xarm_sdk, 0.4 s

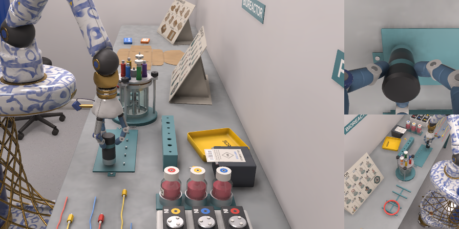R 428 -249 93, -1 1 -100, 38 92 0, 35, tips 0 -26 146, 21 13 146, -22 14 146. Base. Camera 702 -1297 668, -7 91 -41, 100 9 3
arm.set_servo_cartesian([427.8, -249.4, 93.3, 179.9, -0.5, 157.5])
arm.set_gripper_position(209)
arm.move_thumb(0.0, -25.8, 146.3)
arm.move_index(21.4, 13.3, 145.9)
arm.move_middle(-21.6, 13.6, 145.9)
base.move(0.0, 0.0, 0.0)

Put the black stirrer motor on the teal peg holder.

arm.set_servo_cartesian([428.5, -249.9, 82.9, 180.1, -0.2, 157.5])
arm.set_gripper_position(120)
arm.move_thumb(0.0, -2.5, 135.5)
arm.move_index(-5.4, -3.0, 129.3)
arm.move_middle(6.2, -2.7, 128.9)
base.move(0.1, 0.1, 0.0)
